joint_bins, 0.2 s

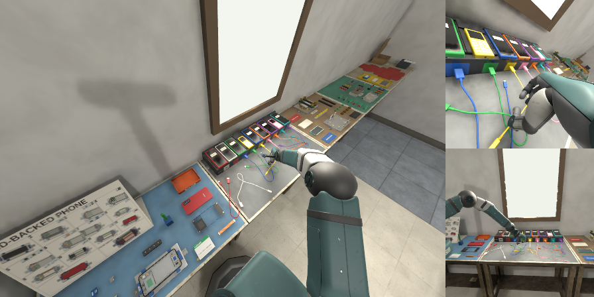R joints -42 59 79 4 14, 558 483 60, -8 12 -99, 85 52 0, 12, tips 17 28 106, 18 66 108, 7 43 74. Torso joints 698. Base. Head 52 50. Camera -13 234 825, 40 51 -77, 79 -62 0

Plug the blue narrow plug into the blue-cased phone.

128 132 124 123 156 31 128 128 128 128 128 128 128 128 128 128 128 128 128 128 128
